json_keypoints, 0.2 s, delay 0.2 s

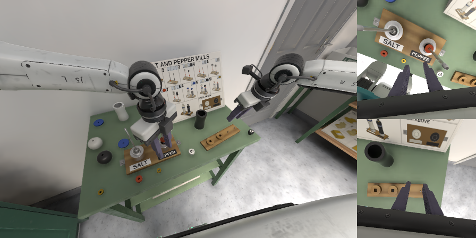R 465 -339 87, 29 6 -96, 21 -98 1, 34. L 368 -12 91, -5 -6 -100, 69 -72 1, 38. Base. Camera 148 -17 469, 68 -14 -72, -21 -98 0
{"right": {"points": [430.0, -346.2, 201.4, 459.0, -313.1, 86.6, 470.2, -365.7, 86.9]}, "left": {"points": [373.7, -5.1, 210.8, 387.8, -33.2, 91.4, 347.6, 8.6, 90.9]}, "base": [0.0, 0.0, 0.000]}

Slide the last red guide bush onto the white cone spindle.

{"right": {"points": [429.9, -346.0, 201.5, 458.9, -313.0, 86.6, 470.2, -365.6, 87.0]}, "left": {"points": [332.8, 61.5, 176.8, 346.0, 35.2, 56.9, 314.7, 84.3, 56.8]}}
